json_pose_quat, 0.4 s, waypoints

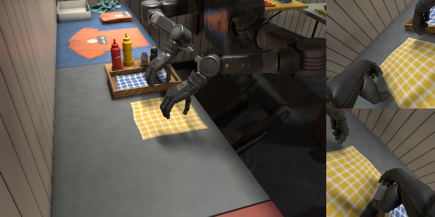R 396 172 88, 1 1 -100, 97 23 1, 50, tips 15 14 124, 21 79 125, 4 79 125, -13 80 121, -28 82 109. L 387 391 89, 2 -1 -100, -99 15 -2, 50, tips 15 -14 125, 21 -79 126, 4 -80 125, -13 -80 121, -28 -82 109. Base. Camera 638 1190 688, -20 -80 -57, -97 24 0
{"right": {"position": [0.396, 0.172, 0.088], "rotation": [0.002, 0.622, 0.783, 0.007], "gripper": 0.050, "thumb": [0.015, 0.014, 0.124], "index": [0.021, 0.079, 0.125], "middle": [0.004, 0.079, 0.125], "ring": [-0.013, 0.080, 0.121], "little": [-0.028, 0.082, 0.109]}, "left": {"position": [0.387, 0.391, 0.089], "rotation": [0.004, -0.651, 0.759, -0.008], "gripper": 0.050, "thumb": [0.015, -0.014, 0.125], "index": [0.021, -0.079, 0.126], "middle": [0.004, -0.080, 0.125], "ring": [-0.013, -0.080, 0.121], "little": [-0.028, -0.082, 0.109]}, "base": [0.000, 0.000, 0.000]}

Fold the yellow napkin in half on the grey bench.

{"right": {"position": [0.399, 0.170, 0.013], "rotation": [0.003, 0.632, 0.775, 0.004], "index": [0.021, 0.079, 0.126], "ring": [-0.013, 0.080, 0.122], "little": [-0.028, 0.081, 0.109]}, "left": {"position": [0.394, 0.390, 0.014], "rotation": [0.003, -0.650, 0.760, -0.003], "ring": [-0.012, -0.080, 0.122], "little": [-0.027, -0.082, 0.109]}}
